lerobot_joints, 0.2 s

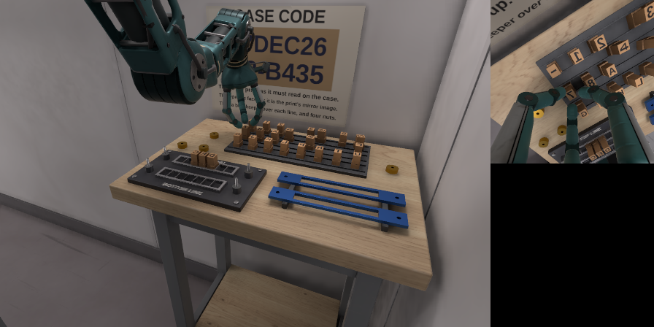R joints -27 25 81 9 -70 152, 526 218 62, 6 -15 -99, -62 -78 8, 25, tips 0 -21 153, 18 10 153, -18 11 153. Torso joints 770. Base. Camera 0 -308 354, 61 62 -50, 70 -71 -1
{"j1.pos": -26.8, "j2.pos": 24.6, "j3.pos": 81.0, "j4.pos": 9.0, "j5.pos": -70.5, "j6.pos": 151.9, "grip.pos": 17, "thumb_x.pos": 0.0, "thumb_y.pos": -21.0, "thumb_z.pos": 153.0, "index_x.pos": 18.1, "index_y.pos": 10.4, "index_z.pos": 152.9, "middle_x.pos": -18.4, "middle_y.pos": 10.6, "middle_z.pos": 152.8, "t1.pos": 770.2, "forward.pos": 0.0, "left.pos": 0.0, "turn_left.pos": 0.0}

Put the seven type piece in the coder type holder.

{"j1.pos": -26.8, "j2.pos": 24.4, "j3.pos": 78.8, "j4.pos": 9.2, "j5.pos": -68.1, "j6.pos": 151.5, "grip.pos": 17, "thumb_x.pos": 0.0, "thumb_y.pos": -21.0, "thumb_z.pos": 153.0, "index_x.pos": 18.1, "index_y.pos": 10.6, "index_z.pos": 153.0, "middle_x.pos": -18.4, "middle_y.pos": 10.8, "middle_z.pos": 152.9, "t1.pos": 770.2, "forward.pos": 0.0, "left.pos": 0.0, "turn_left.pos": 0.0}
